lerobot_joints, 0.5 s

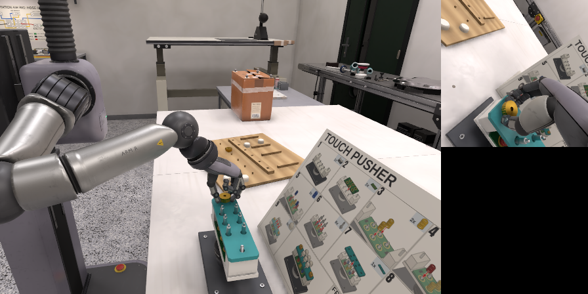R joints 145 106 38 127 -111 -65 20, 420 -303 863, 0 0 -100, 99 14 0, 18, tips 9 24 104, 21 54 105, 4 56 105, -9 36 47. Torso joints 683. Base. Camera 300 -837 1220, 18 90 -39, 98 -19 2
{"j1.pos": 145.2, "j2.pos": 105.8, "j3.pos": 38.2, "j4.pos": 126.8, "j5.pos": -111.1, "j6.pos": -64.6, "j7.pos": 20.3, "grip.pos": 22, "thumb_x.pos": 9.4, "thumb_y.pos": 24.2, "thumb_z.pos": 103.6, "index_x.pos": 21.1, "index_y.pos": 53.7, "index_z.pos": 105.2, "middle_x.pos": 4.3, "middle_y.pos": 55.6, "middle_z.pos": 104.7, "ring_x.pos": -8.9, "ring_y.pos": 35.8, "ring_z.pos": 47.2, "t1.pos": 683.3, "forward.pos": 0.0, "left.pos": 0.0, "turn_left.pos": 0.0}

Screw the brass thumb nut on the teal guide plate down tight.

{"j1.pos": 144.9, "j2.pos": 95.4, "j3.pos": 33.2, "j4.pos": 132.7, "j5.pos": -128.9, "j6.pos": -76.1, "j7.pos": 68.6, "grip.pos": 2, "thumb_x.pos": 19.0, "thumb_y.pos": 51.4, "thumb_z.pos": 91.9, "index_x.pos": 17.9, "index_y.pos": 40.1, "index_z.pos": 100.5, "middle_x.pos": 4.6, "middle_y.pos": 41.1, "middle_z.pos": 98.4, "ring_x.pos": -8.8, "ring_y.pos": 36.4, "ring_z.pos": 46.6, "t1.pos": 683.3, "forward.pos": 0.2, "left.pos": 0.0, "turn_left.pos": 0.0}
